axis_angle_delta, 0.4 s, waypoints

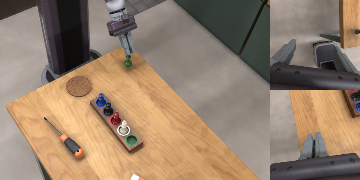R 410 -27 102, 62 -4 -78, -9 -100 -2, 9. L 400 278 224, 25 -18 -95, -30 -95 11, 94. Camera 1082 -602 1084, -43 40 -81, 60 79 7

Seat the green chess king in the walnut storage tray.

right position: 13.9 -6.4 3.1; rotation: -0.01 0.00 -1.00 20.4; gripper: 0.0
left position: 0.0 0.0 0.0
